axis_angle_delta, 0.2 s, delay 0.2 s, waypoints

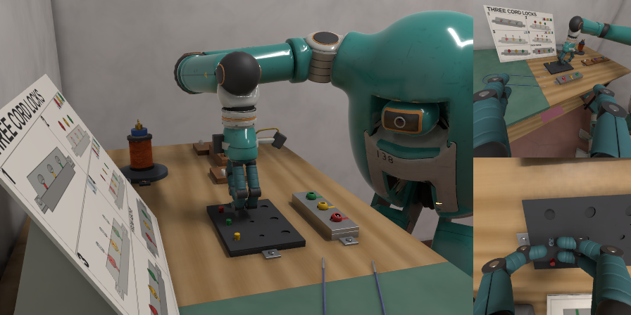R 524 -162 20, 1 0 -100, 59 80 0, 14, tips 0 -16 129, 12 15 131, -12 15 131. L 452 270 216, 36 -87 -33, -91 -41 8, 126, tips 0 75 145, 12 -74 147, -12 -74 147. Base. Camera 1120 312 338, -75 -60 -29, -62 78 -2

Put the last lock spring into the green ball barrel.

right position: 0.0 0.0 -1.1; rotation: 0.94 0.33 0.06 0.5; gripper: 1.4; thumb: 0.0 0.1 0.0; index: 0.0 -0.1 0.0; middle: 0.0 0.0 0.0
base: 0.0 0.0 0.0
